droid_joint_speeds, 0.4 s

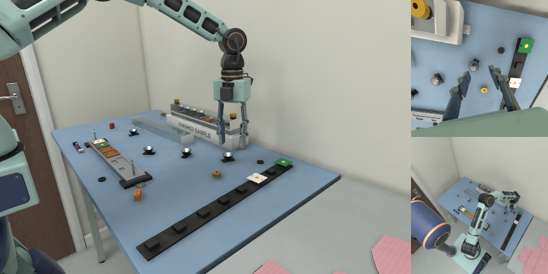R joints -17 54 -39 80 37 59 -53, 611 -67 83, -1 0 -100, 39 -92 -1, 54. Torso joints 409. Base. Camera 97 -579 355, 59 73 -34, 77 -64 -4

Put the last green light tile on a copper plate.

[0.59, 0.49, -0.03, -1.08, 0.06, 0.48, 0.58, 0.61, 0.000, 0.000, 0.000, 0.000]
